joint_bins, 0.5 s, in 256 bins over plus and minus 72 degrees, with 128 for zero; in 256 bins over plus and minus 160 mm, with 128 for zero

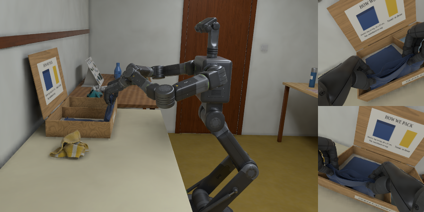R joints 74 35 -72 95 47 -61 72, 590 -71 1006, 11 37 -92, 99 -4 10, 0, tips 17 39 125, 22 54 127, 2 49 126, -12 47 122, -27 49 109. L joints 72 29 -68 94 41 -71 67, 590 60 1006, 11 -24 -97, -99 -3 -11, 1, tips 14 -34 126, 21 -50 125, 3 -51 127, -13 -47 122, -28 -49 109. Torso joints 325. Base. Camera 446 1896 1447, -8 -97 -24, -100 7 5

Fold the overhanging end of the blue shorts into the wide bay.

128 128 128 128 128 128 128 0 128 128 128 128 128 128 128 128 128 128 128 128 128 128 128 128 128 128 128 128 128 128 0 128 128 128 128 128 128 128 128 128 128 128 128 128 128 128 128 191 128 128
